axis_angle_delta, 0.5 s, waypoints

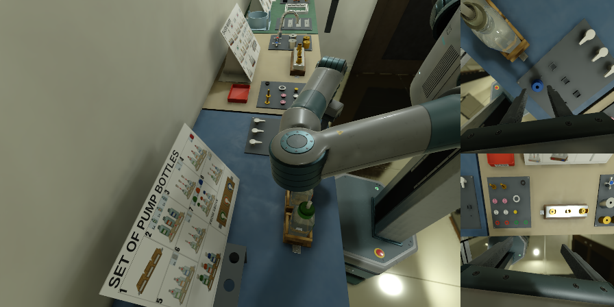R 439 -382 277, 0 0 -100, 0 -100 0, 128. L 406 125 73, 0 0 -100, 91 -42 0, 53. Base. Camera 441 742 662, 28 -58 -77, -93 -36 -7

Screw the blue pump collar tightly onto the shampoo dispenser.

right position: 0.0 0.0 0.0; rotation: -0.59 -0.80 -0.04 0.1
left position: 0.0 0.2 -5.4; gripper: 5.5
base: 0.0 0.0 0.0
